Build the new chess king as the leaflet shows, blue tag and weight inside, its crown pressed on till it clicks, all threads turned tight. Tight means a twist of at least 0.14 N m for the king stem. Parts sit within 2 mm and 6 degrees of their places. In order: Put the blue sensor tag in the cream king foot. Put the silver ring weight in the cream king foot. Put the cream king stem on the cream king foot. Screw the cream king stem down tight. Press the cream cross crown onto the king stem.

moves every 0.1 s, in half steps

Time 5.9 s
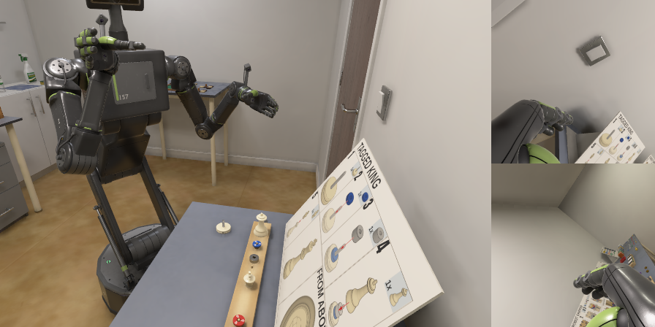C525 R432508420587488453451478416096t515488623i521606624m504606625r487607622l472604602e377589444 L514559507488495401403479513096t515512623i521394624m504394625r487393622l472396602e454612590

R497498500 L497498500
B501498503
B505491509
B510482519
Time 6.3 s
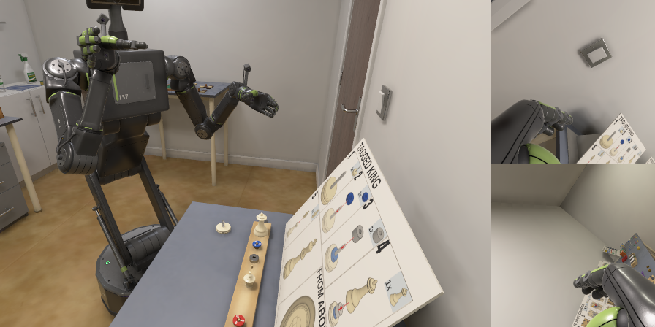C525 R434507420588488454453478415096t515488623i521606624m504606625r487607622l472604602e378589443 L514559508489495401403479511096t515512623i521394624m504394625r487393622l472396602e453612589

B516473528
B521465537
B525458544
B528452551
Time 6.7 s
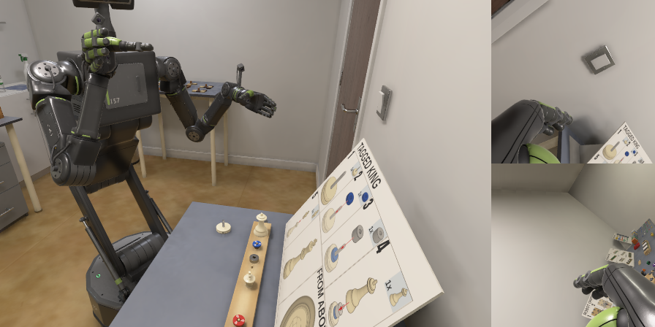C525 R442508407593488465463478410096t515488623i521606624m504606625r487607622l472604602e384589427 L512559505501495400402479500096t515512623i521394624m504394625r487393622l472396602e443613580

B532448556
B535445560
B536442563
B536442563
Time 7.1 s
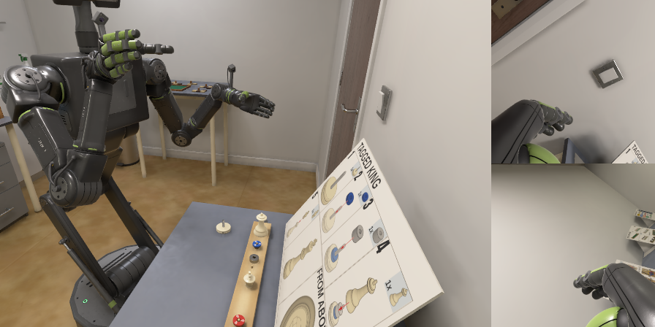C525 R460508394598488482480478404096t515488623i521606624m504606625r487607622l472604602e399589403 L510559502519495402404479482096t515512623i521394624m504394625r487393622l472396602e430612564

B536442563
B535444560
B533447557
B529452552
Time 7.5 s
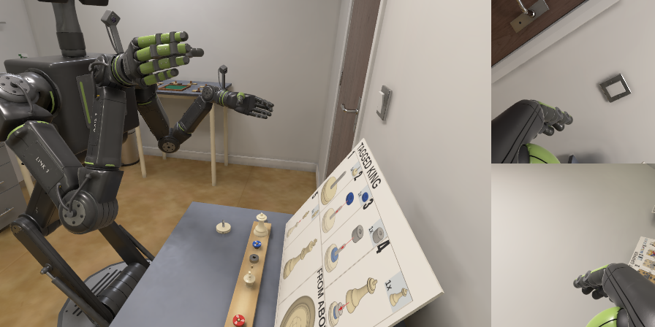C525 R479508382599488500497479402096t515488623i521606624m504606625r487607622l472604602e417589381 L510559498536496407409479466096t515512623i521394624m504394625r487393622l472396602e419612545

L499498504 B525458546
B521465538
B516473529
B511481520
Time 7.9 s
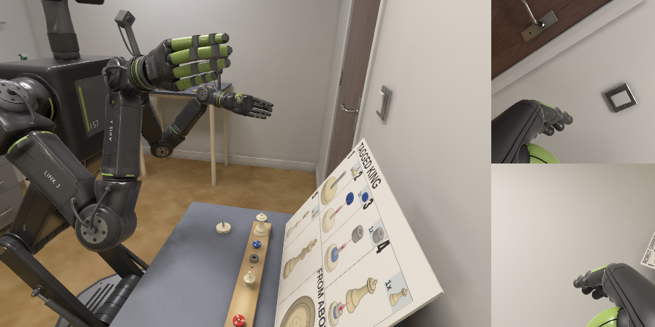C525 R492508378599488510507479403096t515488623i521606624m504606625r487607622l472604602e432589369 L510559496546496411413479456096t515512623i521394624m504394625r487393622l472396602e414612532

B506489511
hold
hold
hold
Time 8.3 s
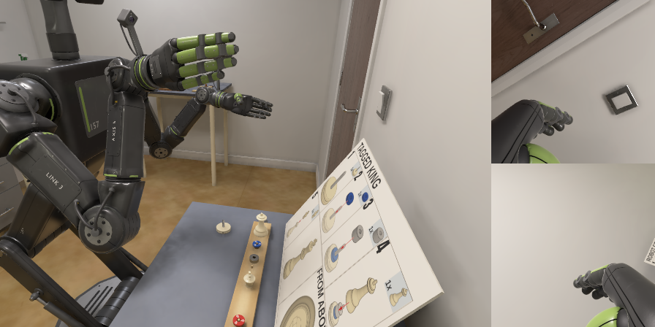C525 R493508378599488511508478403096t515488623i521606624m504606625r487607622l472604602e434589367 L509559496547496412413479455096t515512623i521394624m504394625r487393622l472396602e413612530

hold
hold
hold
hold
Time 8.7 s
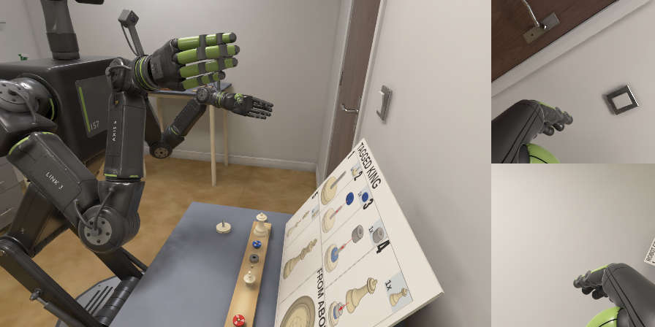C525 R493508378599488511508478403096t515488623i521606624m504606625r487607622l472604602e434589367 L510559496547496412413479455096t515512623i521394624m504394625r487393622l472396602e413612530

hold
hold
hold
Rm500499500
Ri498500500m500485500r500492501l500499501
